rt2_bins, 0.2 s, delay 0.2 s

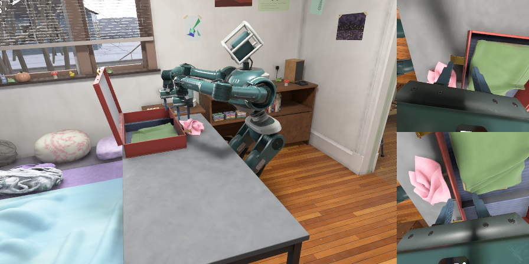R 494 -110 164, 0 -1 -100, 100 0 0, 44. L 454 81 161, 0 0 -100, 99 -14 0, 44. Base. Camera 742 1424 666, -24 -88 -40, -96 29 -5

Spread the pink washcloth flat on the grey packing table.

0 128 128 128 128 128 128 153 114 116 123 128 128 111 153 128 128 128
